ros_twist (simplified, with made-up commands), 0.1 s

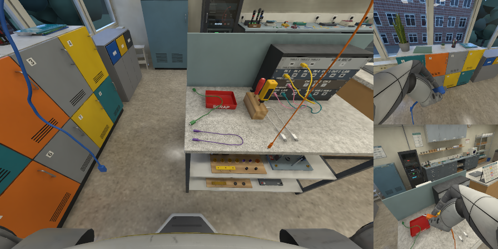R 493 -329 1422, 47 47 -74, 71 -71 0, 2, tips 16 35 135, 18 57 136, 7 48 67, -11 47 60. L 451 293 1421, 59 -1 -81, 0 -100 1, 5, tips 16 -36 134, 17 -67 136, 7 -48 67, -11 -46 60. Base. Head 0 48. Camera 132 3 1410, 67 0 -74, 0 -100 0

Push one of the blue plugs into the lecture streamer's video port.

right_twist: {linear: {x: 0.001, y: -0.004, z: -0.001}, angular: {x: 0.00, y: 0.00, z: 0.00}}
right_gripper: {position: 0.000}
right_thumb: {thumb_x: 0.000, thumb_y: 0.000, thumb_z: 0.000}
right_index: {index_x: 0.000, index_y: 0.000, index_z: 0.000}
right_middle: {middle_x: 0.000, middle_y: 0.000, middle_z: 0.000}
right_ring: {ring_x: 0.000, ring_y: 0.000, ring_z: 0.000}
left_twist: {linear: {x: 0.001, y: -0.004, z: 0.000}, angular: {x: 0.00, y: 0.00, z: 0.00}}
left_gripper: {position: 0.000}
left_thumb: {thumb_x: 0.000, thumb_y: 0.000, thumb_z: 0.000}
left_index: {index_x: 0.000, index_y: 0.000, index_z: 0.000}
left_middle: {middle_x: 0.000, middle_y: 0.000, middle_z: 0.000}
left_ring: {ring_x: 0.000, ring_y: 0.000, ring_z: 0.000}
cmd_vel: {linear: {x: 0.011, y: -0.120}, angular: {z: -0.01}}
head: {pan: 0.00, tilt: 0.00}
